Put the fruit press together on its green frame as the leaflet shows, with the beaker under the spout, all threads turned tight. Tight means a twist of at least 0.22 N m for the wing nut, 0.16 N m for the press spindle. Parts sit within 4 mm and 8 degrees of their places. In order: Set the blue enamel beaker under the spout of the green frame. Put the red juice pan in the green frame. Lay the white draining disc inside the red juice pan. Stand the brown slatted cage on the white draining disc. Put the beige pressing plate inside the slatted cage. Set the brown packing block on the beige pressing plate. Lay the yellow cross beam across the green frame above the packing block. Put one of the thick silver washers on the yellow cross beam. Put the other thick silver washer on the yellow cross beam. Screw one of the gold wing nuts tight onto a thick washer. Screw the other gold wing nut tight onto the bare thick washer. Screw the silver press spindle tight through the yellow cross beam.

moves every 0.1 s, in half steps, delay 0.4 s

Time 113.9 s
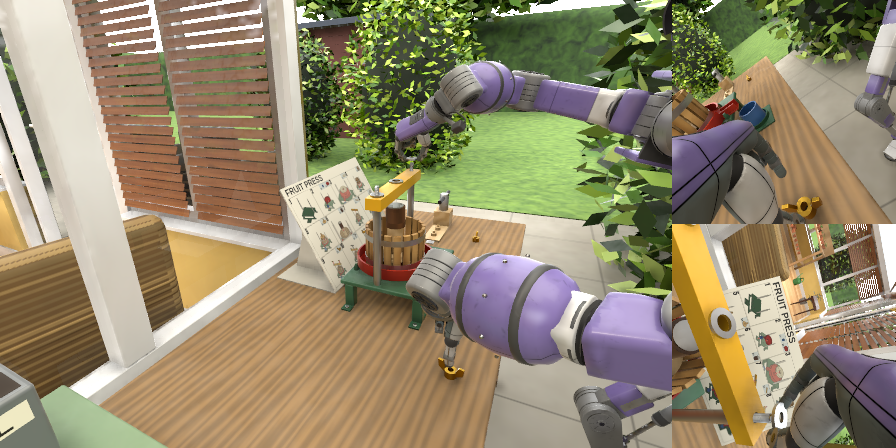C521 R544554493513582556403500523013t515527624i515566626m507545563r490543556e619517509 L545619388500600500457500410028t515483624i515424625m506457575r490459566e577558312

R501514503 L501542498
R502510501 L500538500499500502500
R500510500 L500534500
R500510500 L500524500
R500512500e500500500 L500514500
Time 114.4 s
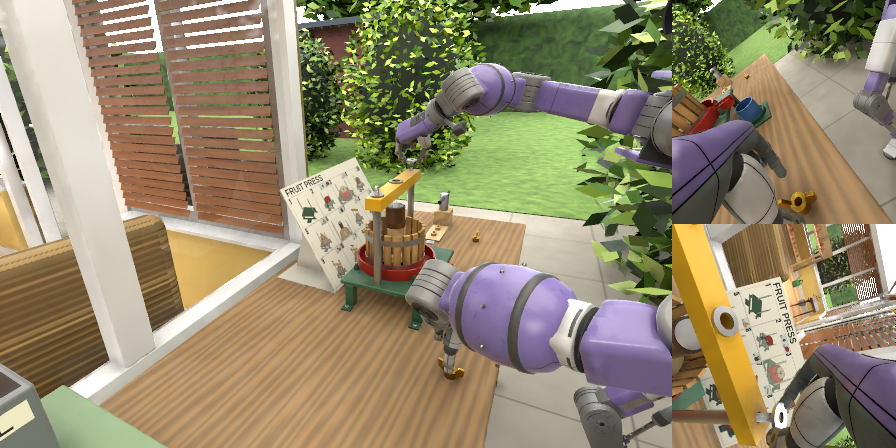C521 R544555494512582555403499523013t515527624i515566626m507545563r490543556e620518510 L545624388500600500457500410028t515483624i515424625m506457575r490459566e578560313

R500512500e500500500
R500512500
R500512500
R500508500
hold
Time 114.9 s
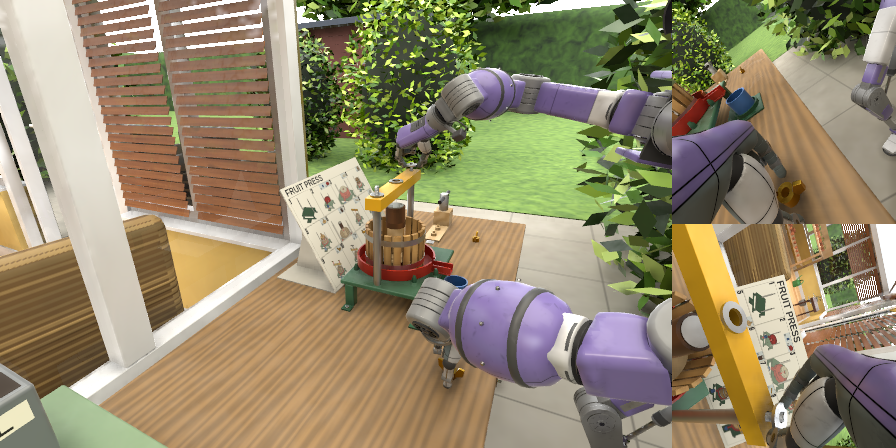C521 R544558494512582555403499523013t515527624i515566626m507545563r490543556e621519510 L545631388500600500457500410028t515483624i515424625m506457575r490459566e578563315

hold
Rt501506499i501493498 Lt500497500i500502500
Rt500502500i500497500 Lt500494500i500504500
Rt500499500i500501500 Li500504500
Rt500499500i500501500 Lt500495500i500504500
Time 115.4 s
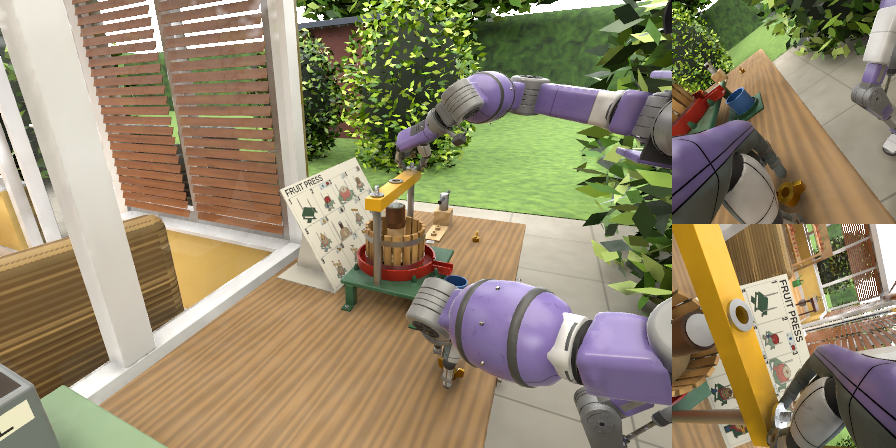C521 R544560494512582555403499523013t515527624i515566626m507545563r490543556e621520510 L545631388500600500457500410028t515483624i515424625m506457575r490459566e578563315

Rt500498500i500502500 Lt500496500i500504500
Rt500498500i500502500 Lt500496500i500504500
Rt500494500i500507500m500500502r500499502 Lt500495500i500504500
Rt501490500i500510500m500499505r500499505 Lt500495500i500504500
Rt501493500i500507500m500500506r500497506 Lt500495500i500504500
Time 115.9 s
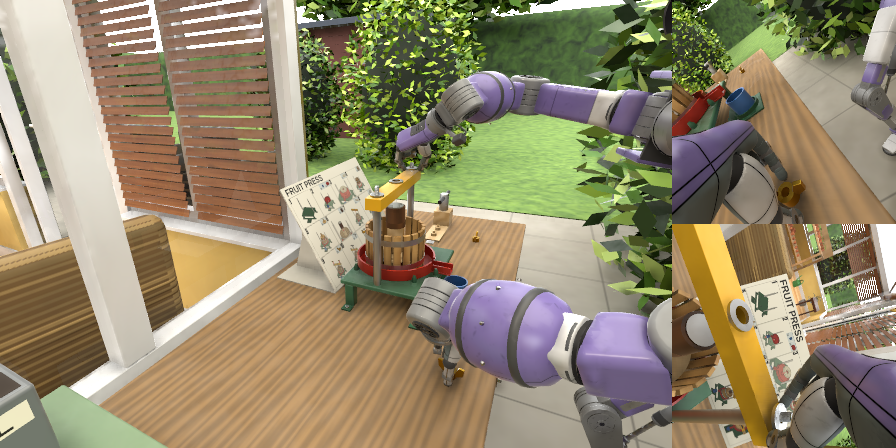C521 R544560494512582555403499523016t514525624i515567626m507545563r490543556e621520510 L545631388500600500457500410020t515477625i515428625m506457575r490459566e578563315

Rt501497500m500500506r500498506 Lt500495500i500504500
Rm500500506r500499505 Lt500495500i500504500
Rt500501500i500499500r500500504 Lt500494499i500504500
Rm500499503 Lt500498499i500501500
Lt501492498i501507498m500500499r500500499
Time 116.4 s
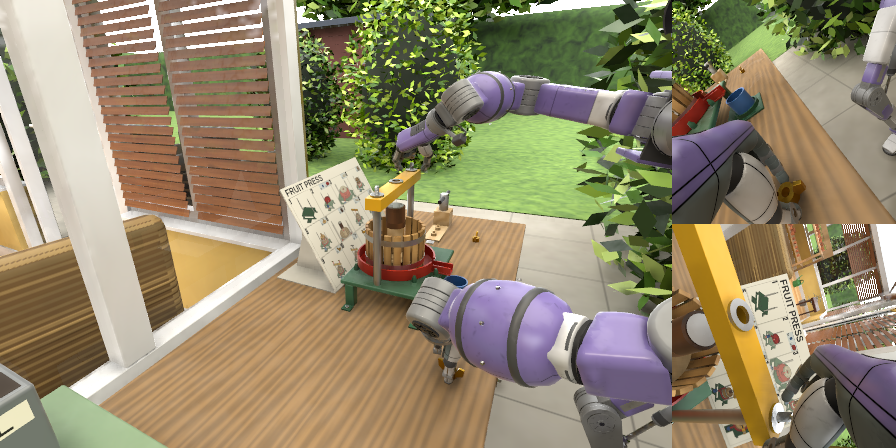C521 R545560494512582555403499523029t515516624i515577626m507544568r490541561e621520510 L545631388500600500457500410011t515471625i516434625m506457575r490459566e578563315

Lt501486496i502513496m500500497r500500497
Lt501482494i502517494
L500498500m500500497r500500497
R500498500 L500486500m500500497r500500497
L499470504500498500500m500500497
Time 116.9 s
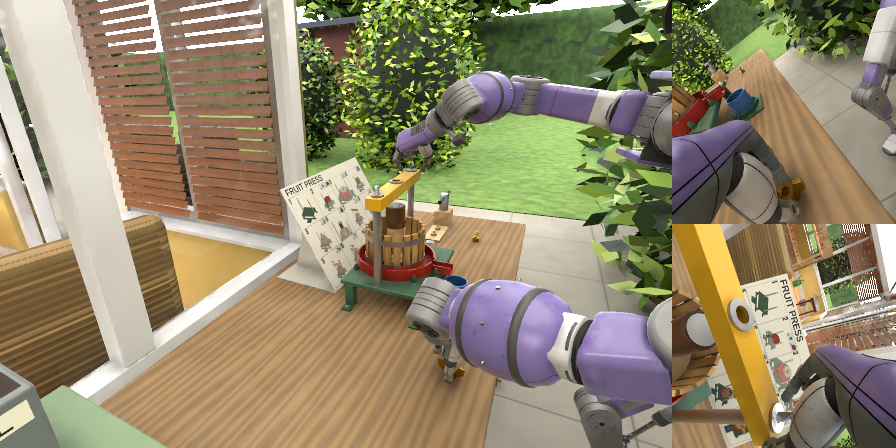C521 R545560494512582555403499523027t515517624i515576626m507543574r490540566e621520510 L545631388500600500457500410007t515468624i516437625m506457573r490459565e578563315

R501496498 L494456511500496500500m500500497r500500497e491478497
R499496497 L490442522500494500500e484472503
R498486495 L485428535500486500500t501484495m500500497r500499497
R498474493 L484418543501478498500
R502460494 L480410548501472498500m500500497r500499498
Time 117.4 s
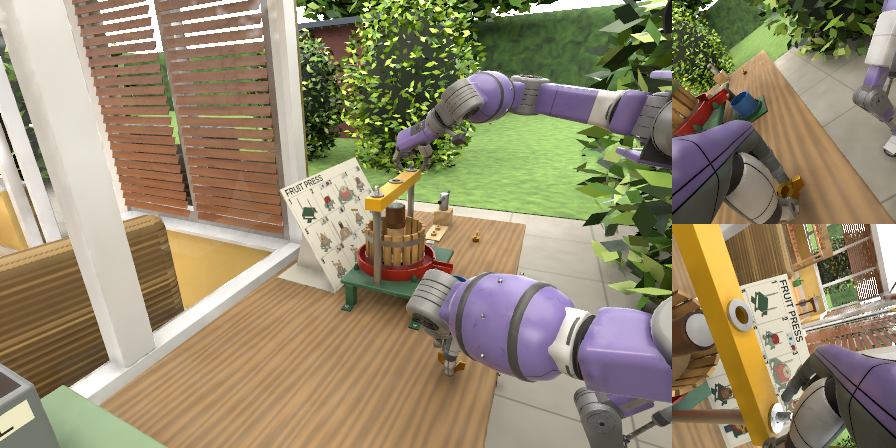C521 R545560494512582555403499523027t515517624i515576626m507543574r490540566e621520510 L545627388500600500458500409005t515467624i515437625m506456569r490459561e578562314

R508454501499502502500 L480410548500470500500
R527470519497506501500e526484511 L478408547500468500500m500499497r500499499e479458516
R546494536493510502500 L479412546500468500500e479456518
R563520549489516502500 L477410545502468501500e479458522
R571542556486522503500 L477408545502468501500
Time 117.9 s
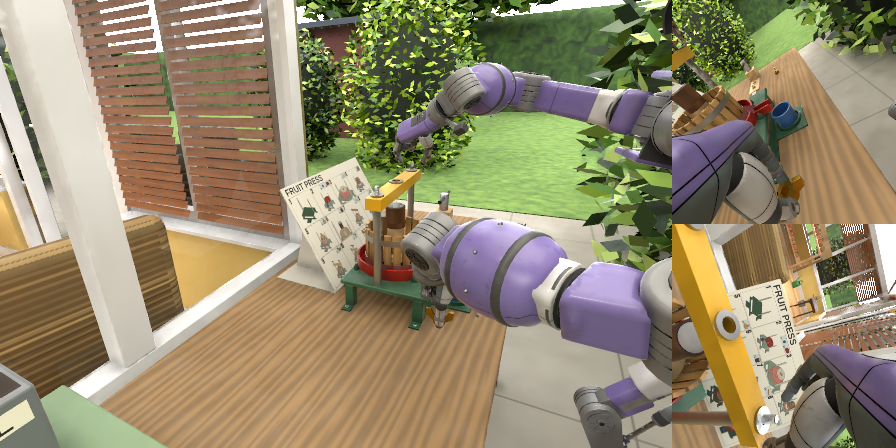C521 R545552493512583555403498523027t515517624i515576626m507543574r490540566e620517510 L540603400500600500478500402006t515467624i515437625m506456565r490458557e573553317

R574554559483526506500 L475408544500468500500
R574560559480528508500 L473412545500468500500
R575562557482528508500 L471414551500466500500
R572564554482528508500 L469418555500468500500e483448553
R571568551484528509500 L468422559500468500500e484444562
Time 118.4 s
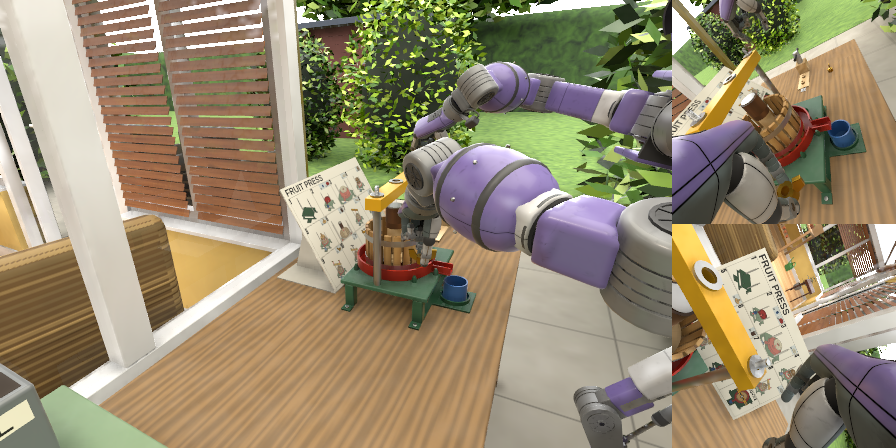C521 R560557504516588545407499536027t515517624i515576626m507543574r490540566e633519517 L534581411500600500505500400006t515467624i515437625m506455563r490457556e568543322

R571570550483528511500 L467428562500468500500e487446570
R573568550485528512500 L466436564500470500500
R573564550485528512500 L466442564501474503500
R578566550484528513500 L469464557501480503500
R575566546486526514500 L475488546500488500500
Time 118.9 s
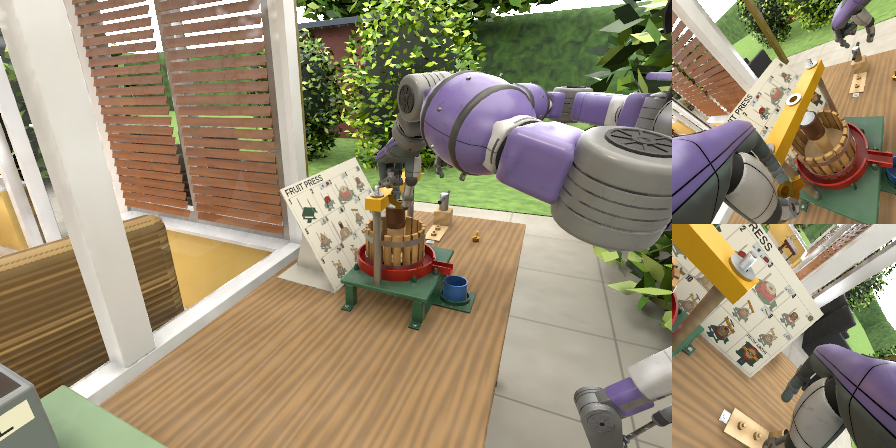C521 R582577519517596523422499562027t515517624i515576626m507543574r490540566e663530523 L525557427501600500538499407006t515467624i515437625m506455563r490457556e562527340

R566576541488528515500e568508482 L482510532500494500500t500484495i503517494
R550588533490526516500e543510488 L491524518e501510515
R532594522491522514500e517504494 L495520507501498503500e500504500
R522594515493520512500e491502501
R512578507495512507500e478502507
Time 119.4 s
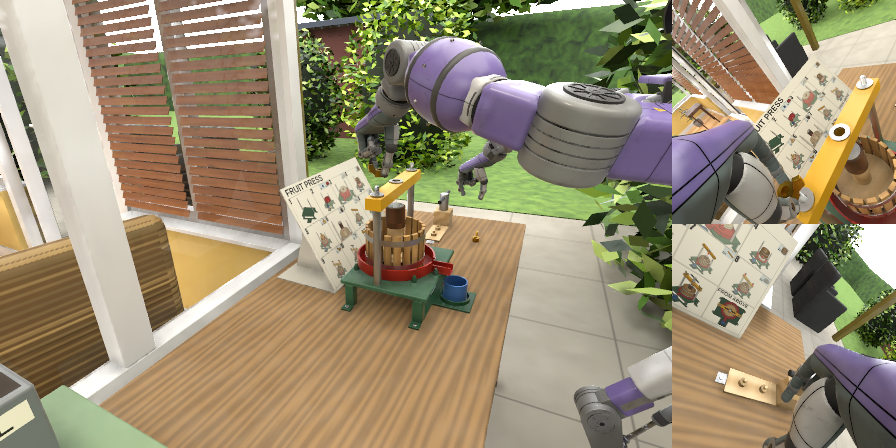C521 R600594531509599508439500579027t515517624i515576626m507543574r490540566e682531520 L518548441501600500552500415006t515467624i515437625m506455563r490457556e562520355

R506556502e480504503
R500530500500502500500e486504503
hold
hold
hold
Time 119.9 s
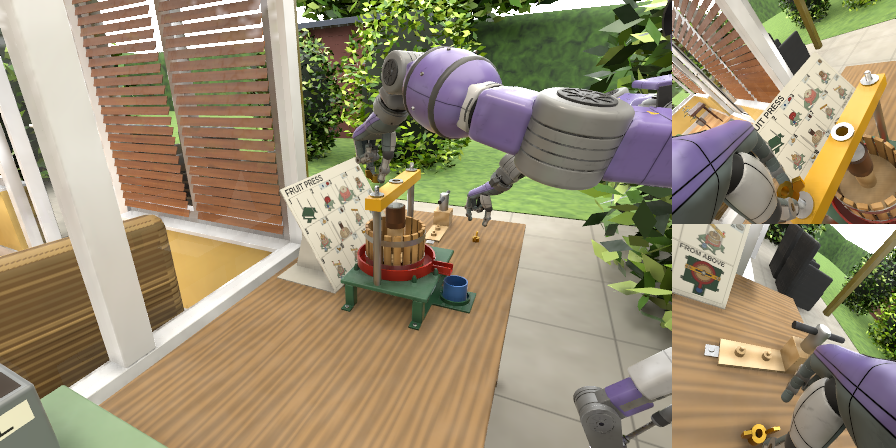C521 R606617535500600500453500588027t515517624i515576626m507543574r490540566e686533519 L517552442500600500553501415006t515467624i515437625m506455563r490457556e562522357

L501506498503500499500
L501512496503500497500
L501512496503500497500
L501510498
L500510500
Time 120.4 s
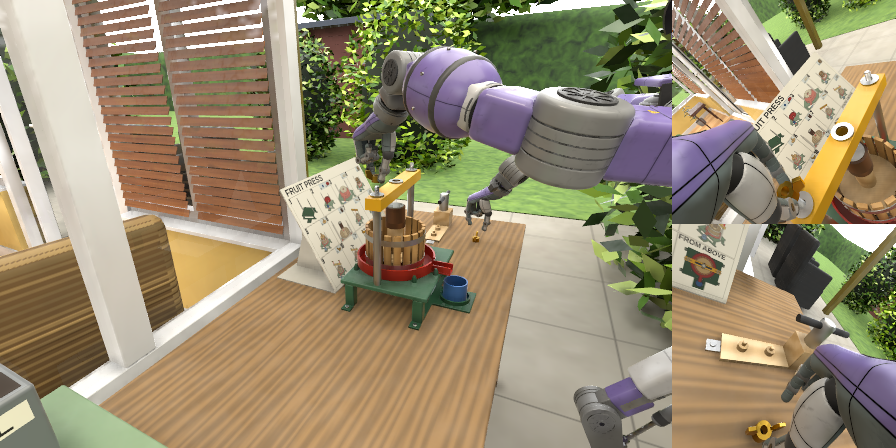C521 R606619535500600500453500588027t515517624i515576626m507543574r490540566e684534520 L517552442500600501553501415006t515467624i515437625m506455563r490457556e562521357

L500510500
L500512500
L500512500
L500508500
hold
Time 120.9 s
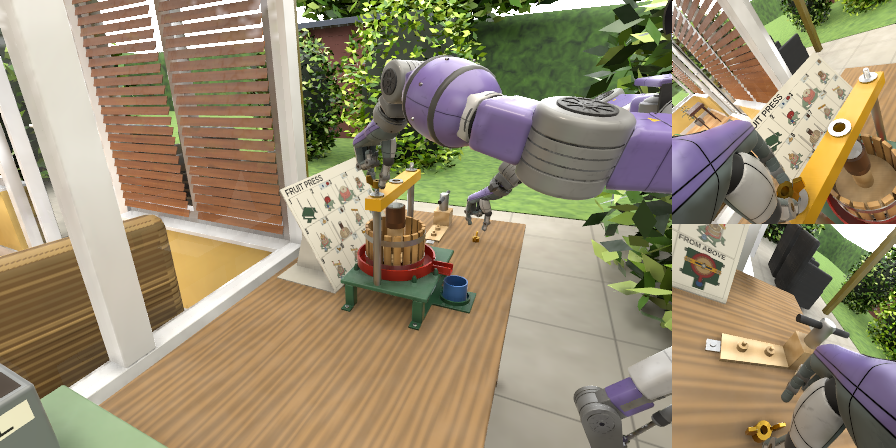C521 R606619535500600500453500588027t515517624i515576626m507543574r490540566e684534520 L517555442501600503553502415006t514467624i515437625m506455563r490457556e562524355

hold
L504498501497500501500t501488496i502513496
L507498505495500502500t500496499i500504499
L513496505t500501500i500499500
L523496502t500501500
L532496495500496500500t501502500i500499500
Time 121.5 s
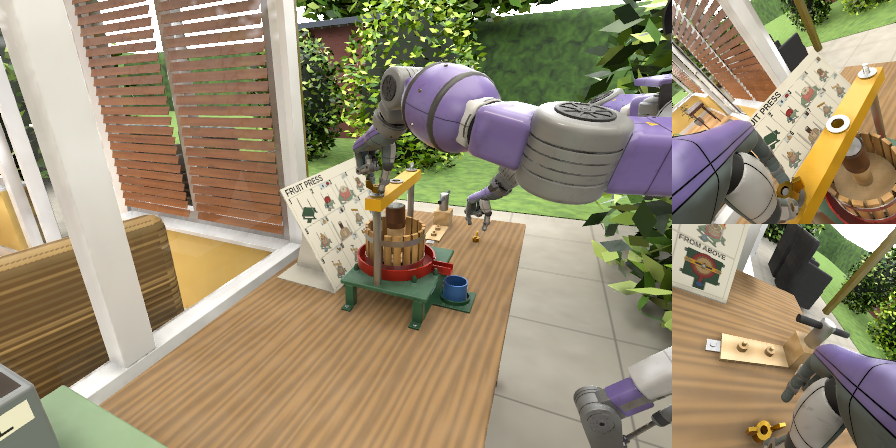C521 R606619535500600500453500588027t515517624i515576626m507543574r490540566e684534520 L517557442501600503553502415006t514467624i515437625m506455563r490457556e562525355

L537498486500490500500t500503500i500499500
L534498472500488500500t501508500i500495500m500500502r500501501
L527500456500488500500t501513500i501490499m500501506r500501505
L510500450498488499500t501515500i501485499m500502507r500502506
L488500457499488497500i500487499m500501507r500502506
